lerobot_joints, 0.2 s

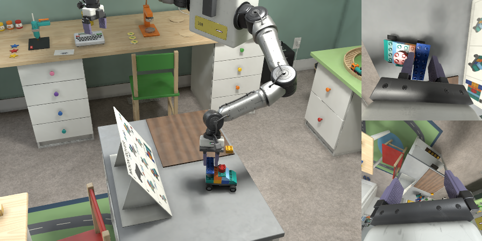R joints 95 60 -80 99 97 -97 117, 526 -347 438, 6 10 -99, -97 -22 -8, 94. L joints 62 56 -85 84 52 -64 80, 580 443 124, 30 25 -92, 66 -75 1, 35. Torso joints 489. Base. Camera 1530 1174 1206, -58 -55 -59, -69 72 1
{"right_j1.pos": 94.8, "right_j2.pos": 59.8, "right_j3.pos": -80.0, "right_j4.pos": 98.9, "right_j5.pos": 96.8, "right_j6.pos": -97.3, "right_j7.pos": 117.3, "right_grip.pos": 100, "left_j1.pos": 62.4, "left_j2.pos": 55.8, "left_j3.pos": -85.2, "left_j4.pos": 84.2, "left_j5.pos": 52.4, "left_j6.pos": -64.4, "left_j7.pos": 80.4, "left_grip.pos": 37, "t1.pos": 489.0, "forward.pos": 0.0, "left.pos": 0.0, "turn_left.pos": 0.0}

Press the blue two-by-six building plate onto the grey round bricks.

{"right_j1.pos": 94.7, "right_j2.pos": 59.8, "right_j3.pos": -80.0, "right_j4.pos": 99.0, "right_j5.pos": 96.8, "right_j6.pos": -97.3, "right_j7.pos": 117.3, "right_grip.pos": 100, "left_j1.pos": 62.3, "left_j2.pos": 55.8, "left_j3.pos": -85.2, "left_j4.pos": 84.1, "left_j5.pos": 52.4, "left_j6.pos": -64.3, "left_j7.pos": 80.4, "left_grip.pos": 43, "t1.pos": 489.0, "forward.pos": -0.1, "left.pos": 0.0, "turn_left.pos": 0.0}
